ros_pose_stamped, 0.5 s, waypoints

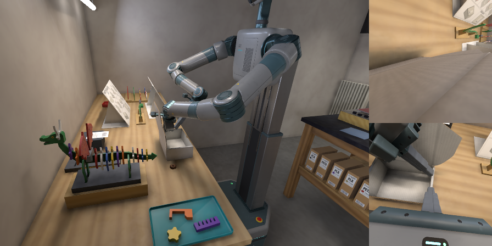R 504 -67 970, 59 0 -81, 1 -100 0, 0. L 581 -56 959, 1 -64 -77, 1 -77 64, 0. Base. Camera 786 983 1478, -28 -87 -40, -96 29 4
right_pose: {position: {x: 0.5035, y: -0.0674, z: 0.9700}, orientation: {x: -0.951, y: -0.004, z: -0.308, w: 0.000}}
right_gripper: {position: 0.0000}
left_pose: {position: {x: 0.5812, y: -0.0558, z: 0.9591}, orientation: {x: 0.940, y: 0.007, z: 0.001, w: 0.341}}
left_gripper: {position: 0.0000}
base: {forward: 0.0000, left: 0.0000, turn_left: 0.000}

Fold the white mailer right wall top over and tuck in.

right_pose: {position: {x: 0.4993, y: -0.0825, z: 1.0094}, orientation: {x: -0.967, y: 0.012, z: -0.253, w: 0.000}}
right_gripper: {position: 0.0150}
left_pose: {position: {x: 0.5763, y: -0.0207, z: 0.9900}, orientation: {x: 0.957, y: 0.003, z: 0.000, w: 0.291}}
base: {forward: 0.0001, left: 0.0001, turn_left: 0.001}
